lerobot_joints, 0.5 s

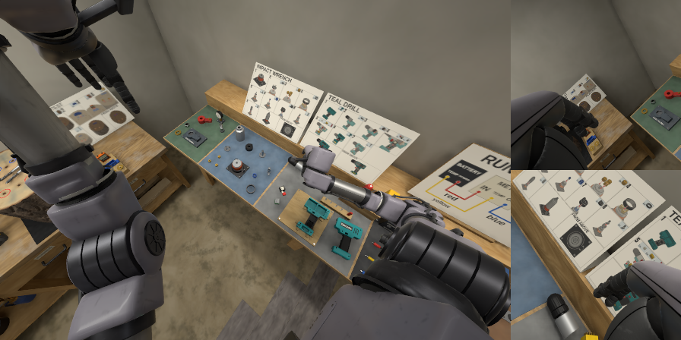R joints -21 46 127 6 -90 81, 357 -481 1068, 0 0 -100, 55 -83 0, 96, tips 15 -12 123, 26 105 124, 5 106 125, -11 40 66, -27 38 59. L joints 83 -23 67 162 115 -170, 621 -50 1498, 0 0 -100, -100 0 0, 96, tips 15 12 123, 26 -105 124, 5 -106 125, -16 -106 122, -40 -102 103. Torso joints 789. Base. Head -42 61. Camera 209 -44 1725, 36 -33 -87, -67 -74 0
{"right_j1.pos": -21.4, "right_j2.pos": 46.1, "right_j3.pos": 126.9, "right_j4.pos": 5.8, "right_j5.pos": -89.9, "right_j6.pos": 80.6, "right_grip.pos": 100, "right_thumb_x.pos": 15.1, "right_thumb_y.pos": -12.3, "right_thumb_z.pos": 123.0, "right_index_x.pos": 25.9, "right_index_y.pos": 105.5, "right_index_z.pos": 124.4, "right_middle_x.pos": 5.0, "right_middle_y.pos": 106.4, "right_middle_z.pos": 125.3, "right_ring_x.pos": -11.3, "right_ring_y.pos": 40.3, "right_ring_z.pos": 65.9, "right_little_x.pos": -27.1, "right_little_y.pos": 37.8, "right_little_z.pos": 59.4, "left_j1.pos": 83.4, "left_j2.pos": -23.4, "left_j3.pos": 66.7, "left_j4.pos": 162.5, "left_j5.pos": 114.5, "left_j6.pos": -170.0, "left_grip.pos": 100, "left_thumb_x.pos": 15.0, "left_thumb_y.pos": 12.0, "left_thumb_z.pos": 123.1, "left_index_x.pos": 25.9, "left_index_y.pos": -105.4, "left_index_z.pos": 124.4, "left_middle_x.pos": 5.0, "left_middle_y.pos": -106.2, "left_middle_z.pos": 125.3, "left_ring_x.pos": -16.1, "left_ring_y.pos": -106.3, "left_ring_z.pos": 121.7, "left_little_x.pos": -39.7, "left_little_y.pos": -102.0, "left_little_z.pos": 103.2, "t1.pos": 789.1, "forward.pos": 0.0, "left.pos": 0.0, "turn_left.pos": 0.0, "pan.pos": -42.3, "tilt.pos": 60.8}

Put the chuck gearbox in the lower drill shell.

{"right_j1.pos": -17.5, "right_j2.pos": 40.8, "right_j3.pos": 121.3, "right_j4.pos": 2.6, "right_j5.pos": -90.0, "right_j6.pos": 78.2, "right_grip.pos": 100, "right_thumb_x.pos": 15.1, "right_thumb_y.pos": -9.8, "right_thumb_z.pos": 123.5, "right_index_x.pos": 25.9, "right_index_y.pos": 103.0, "right_index_z.pos": 124.9, "right_middle_x.pos": 5.0, "right_middle_y.pos": 103.9, "right_middle_z.pos": 125.3, "right_ring_x.pos": -11.3, "right_ring_y.pos": 40.3, "right_ring_z.pos": 65.8, "right_little_x.pos": -26.8, "right_little_y.pos": 37.8, "right_little_z.pos": 59.3, "left_j1.pos": 83.5, "left_j2.pos": -23.4, "left_j3.pos": 66.7, "left_j4.pos": 162.5, "left_j5.pos": 114.5, "left_j6.pos": -170.0, "left_grip.pos": 100, "left_thumb_x.pos": 15.0, "left_thumb_y.pos": 11.9, "left_thumb_z.pos": 123.1, "left_index_x.pos": 25.9, "left_index_y.pos": -105.4, "left_index_z.pos": 124.4, "left_middle_x.pos": 5.0, "left_middle_y.pos": -106.2, "left_middle_z.pos": 125.3, "left_ring_x.pos": -16.1, "left_ring_y.pos": -106.3, "left_ring_z.pos": 121.7, "left_little_x.pos": -39.7, "left_little_y.pos": -102.0, "left_little_z.pos": 103.2, "t1.pos": 789.1, "forward.pos": -0.2, "left.pos": -0.1, "turn_left.pos": 0.0, "pan.pos": -42.3, "tilt.pos": 60.8}
